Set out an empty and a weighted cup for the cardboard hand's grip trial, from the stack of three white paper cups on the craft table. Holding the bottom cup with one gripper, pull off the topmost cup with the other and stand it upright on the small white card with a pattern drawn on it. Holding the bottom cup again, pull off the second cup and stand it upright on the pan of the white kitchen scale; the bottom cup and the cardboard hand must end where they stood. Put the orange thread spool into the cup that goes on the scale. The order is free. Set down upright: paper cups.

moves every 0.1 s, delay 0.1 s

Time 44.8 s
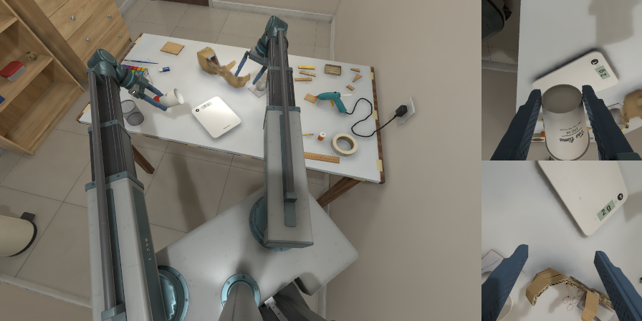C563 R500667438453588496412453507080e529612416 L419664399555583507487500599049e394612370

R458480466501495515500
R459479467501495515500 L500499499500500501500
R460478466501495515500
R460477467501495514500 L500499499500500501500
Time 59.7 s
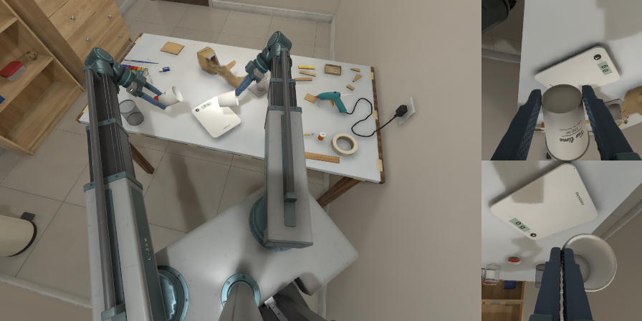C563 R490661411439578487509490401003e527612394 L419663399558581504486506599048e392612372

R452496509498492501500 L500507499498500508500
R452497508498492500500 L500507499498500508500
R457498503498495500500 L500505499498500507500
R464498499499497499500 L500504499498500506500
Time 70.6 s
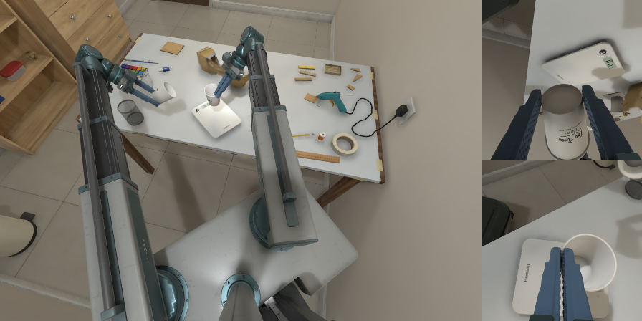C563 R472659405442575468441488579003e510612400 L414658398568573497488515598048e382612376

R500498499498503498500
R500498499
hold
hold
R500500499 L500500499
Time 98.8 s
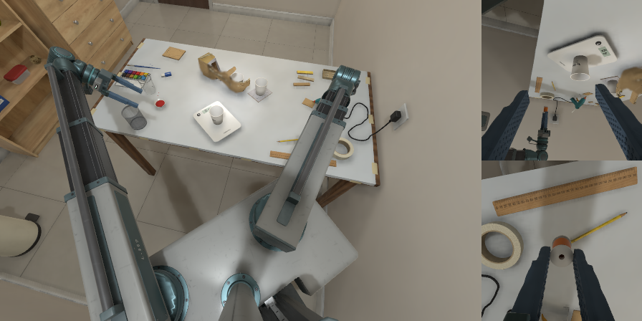C563 R579674377500600500412500547027e567612354 L397653396575566498489514598080e363612375

R464499511
R456499514
R452499515501500500500
R451499515
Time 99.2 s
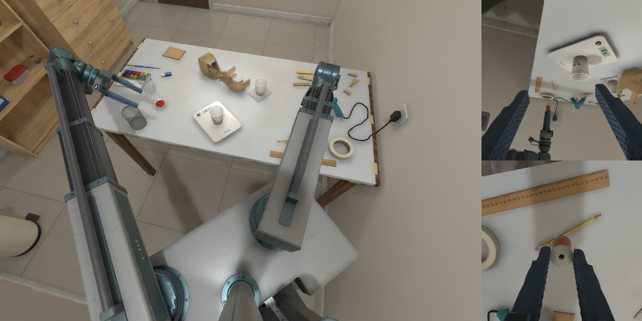C563 R562674382500600500412500547027e555612357 L397653396575566498489514598080e363612374

R451499515
R451499516
R452499515
R452499515
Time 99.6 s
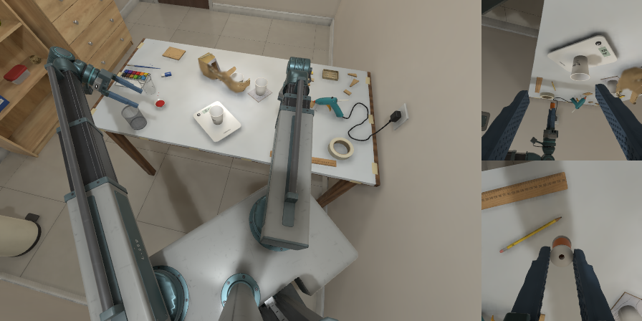C563 R541674389501600500412500547027e539612363 L397653396575566498489514598080e363612375

R452499515
R451499516
R452499516
R452499515
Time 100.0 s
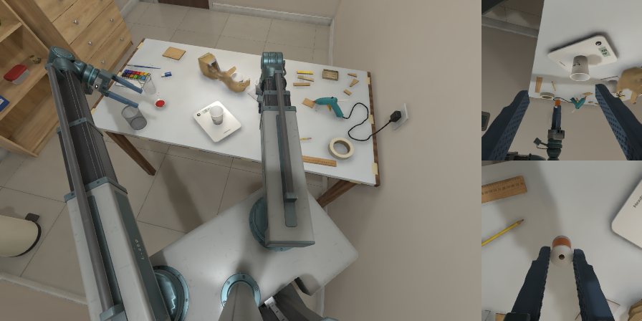C563 R521674396500600500412500547027e523612369 L397653396575566498489514598080e363612374

R451499515500500500500
R452498515
R451499516
R452499516
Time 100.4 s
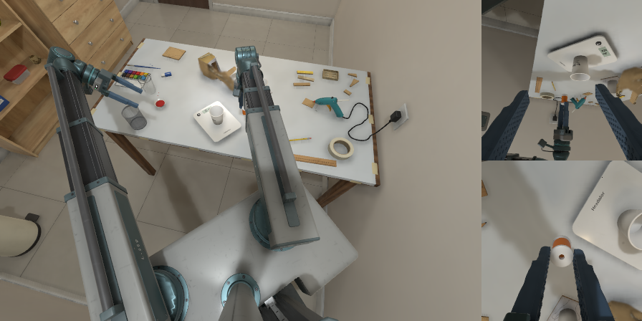C563 R500675403501600500412501547027e506612376 L397653396575566498489514598080e363612374

R452498516
R453498515
R457498513
R464498511
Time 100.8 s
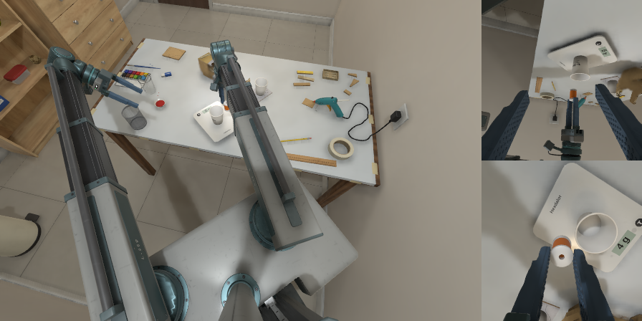C563 R479675410501600500412501547027e489612384 L397653396575566498490514598080e363612374

R473498508
R481498506
R491498502
R497498500
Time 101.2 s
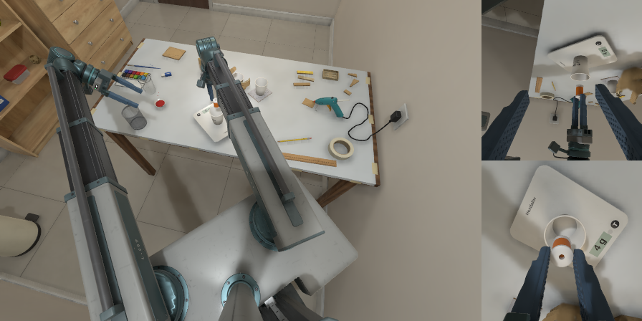C563 R469675413500600500412500547027e478612389 L397653396575566498490514598080e363612374

hold
hold
R499498499501500500500
R498498499
hold
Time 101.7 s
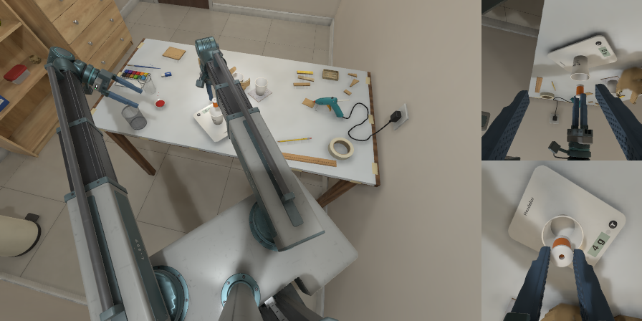C563 R468675413500600500412500547027e477612389 L397653396575566498489514598080e363612374

hold
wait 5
R501500499 L501500499
R501506499e500508501 L501505499e500508500
R500514499e500516501 L500513499e499516500
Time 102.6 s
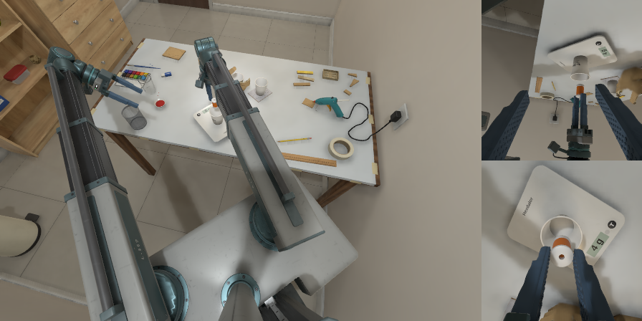C563 R468675413500600501412500547027e477612389 L397653396575566498489514598080e363612374

R500522500e500521501 L500521499e500521500
R500527500e500523501 L500527499e502523500
R501528499e500523501 L501527499e503523500
R500527499e500522501 L501524499e501522500
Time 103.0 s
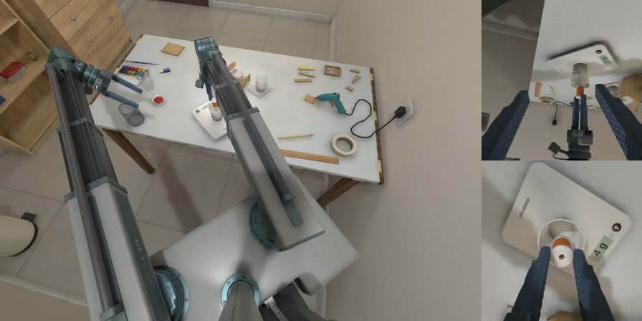C563 R468675413500600501412500547027e477612389 L397654396574567498489514598080e364612374

R500526499e500522501 L500523499e500522500
R500528499e500522501 L500524499e500522500
R500526499e500522501 L500522499e499522500
R500520499e500522501 L500516499e497522500
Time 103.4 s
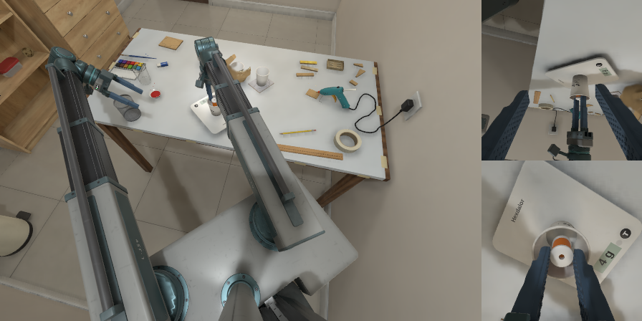C563 R468675413500600501412500547027e477612389 L397654396574567498489514598080e364612374

R500511499e500513501 L500508499e497513500
hold
hold
hold
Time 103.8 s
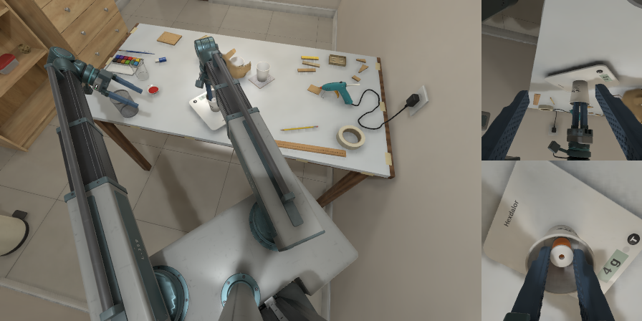C563 R468675413500600501412500547027e477612389 L397653396575566498490514598080e363612374

hold
R500498500500500500503
hold
R501498499
hold
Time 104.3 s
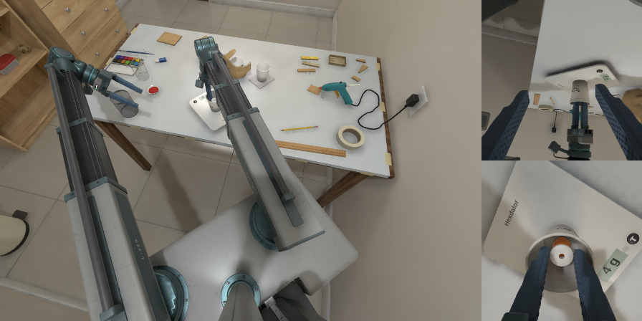C563 R468675413500600501412500547030e477612389 L397653396575566498489514598080e363612374

hold
hold
hold
hold
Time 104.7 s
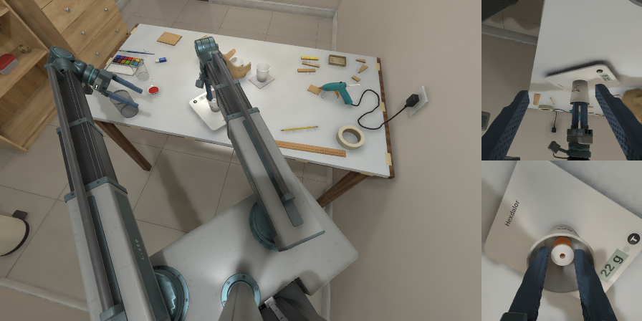C563 R468675413500600501412500547030e477612389 L397653396575566498489514598080e363612374

L500497499
R500493499e500495501 L500493499e499495500
R500486499e500488501 L500486499e500488500
R500478499e500481501 L501478499e499481500
R500473499e500478501 L501472499e498478501
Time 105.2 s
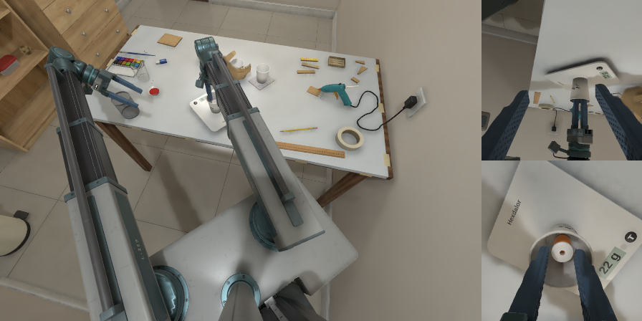C563 R468675413500600501412500547030e477613389 L397653396575566498489514598080e363613374

R500468499e500477501 L501468499e496477501
R500468500e500477501 L500469499e496477501
R500470500e500478501 L500472499e498478501
R500469499e500478501 L500472499e499478501
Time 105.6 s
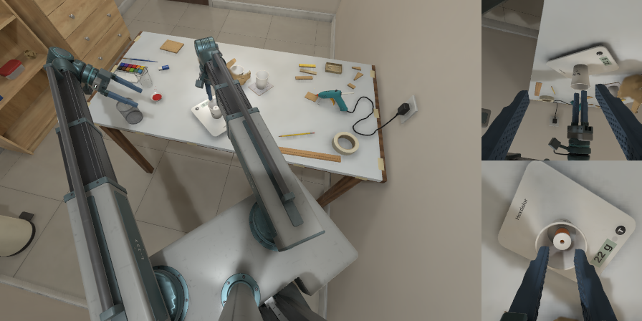C563 R468675413500600501412500547030e477613389 L397653396576565498490515598080e363613374

R501469499e500478500 L500472499e499478501
R501470499e500478501 L500473499e499478501
R500469499e500478501 L500472499e499478501
R500469499e500477501 L501472499e499477501
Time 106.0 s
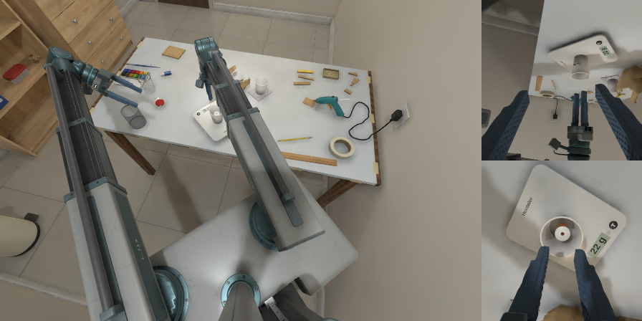C563 R468675413500600501412500547030e477613389 L397653396576565498490515598080e362613374

R500471499e500477501 L501474499e500477501
R501477499e500478501 L501480499e502478500
R500485499e500487501 L500487499e501487501
hold
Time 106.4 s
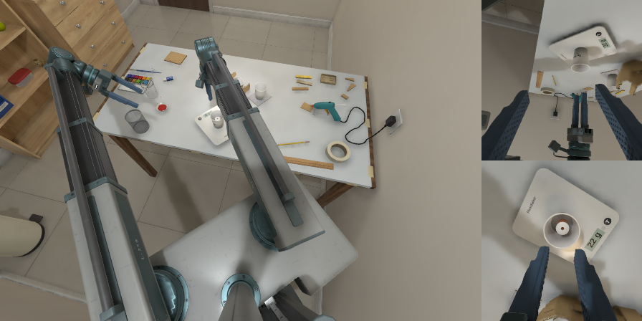C563 R468675413500600501412500547030e477612389 L397653395575566498489514598080e363612374

L500499500
hold
hold
hold
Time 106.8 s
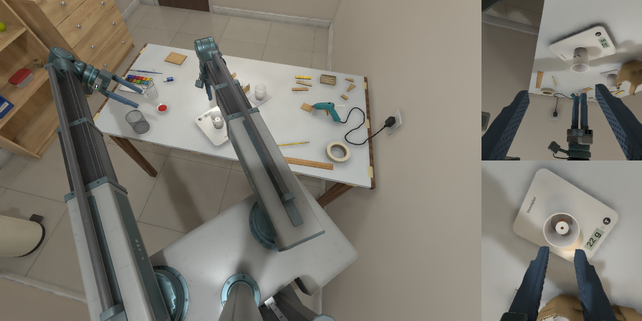C563 R468675413500600501412500547030e477612389 L397654396575566498489514598080e363612374

hold
hold
hold
hold
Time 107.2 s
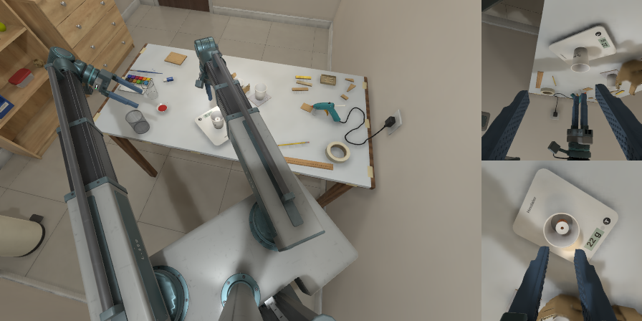C563 R468675413500600501412500547030e477612389 L397654396575566498489514598080e363612374

hold
hold
hold
hold
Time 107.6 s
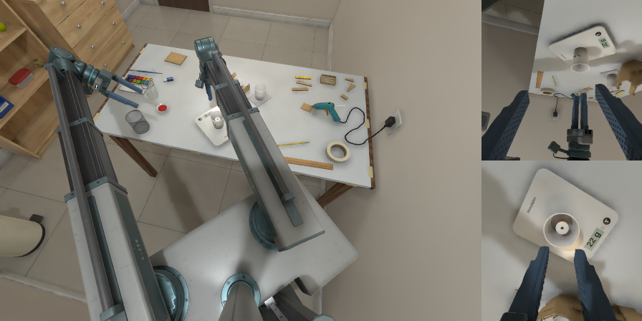C563 R468675413500600501412500547030e477612389 L397654396575566498489514598080e363612374

done
